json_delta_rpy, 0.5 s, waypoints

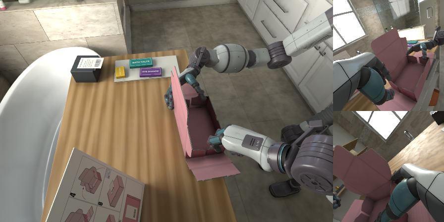R 752 -115 64, -6 98 -16, 100 5 -7, 115, tips 27 -10 153, 30 125 154, 6 125 154. L 691 162 170, 3 -26 -96, -81 56 -18, 24, tips 21 -37 152, 30 -83 154, 6 -80 154. Base. Camera 897 404 723, -7 -59 -81, -99 14 -2

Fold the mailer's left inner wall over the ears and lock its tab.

{"right": {"position": {"x": -1.2, "y": 1.2, "z": -13.2}, "rotation": {"roll": 0.3, "pitch": -3.0, "yaw": 0.2}, "grip": 0.95, "thumb": {"thumb_x": -22.7, "thumb_y": 1.7, "thumb_z": -2.9}, "index": {"index_x": -0.1, "index_y": -1.6, "index_z": 0.5}, "middle": {"middle_x": 0.0, "middle_y": 0.1, "middle_z": 0.0}}, "left": {"position": {"x": 12.2, "y": 71.7, "z": -4.9}, "rotation": {"roll": -8.0, "pitch": -11.7, "yaw": -15.3}, "grip": 0.23, "thumb": {"thumb_x": 0.5, "thumb_y": 3.6, "thumb_z": 1.4}, "index": {"index_x": 0.0, "index_y": 2.0, "index_z": 0.0}, "middle": {"middle_x": 0.0, "middle_y": -0.4, "middle_z": 0.2}}, "base": {"forward": -0.1, "left": 0.0, "turn_left": 0.0}}
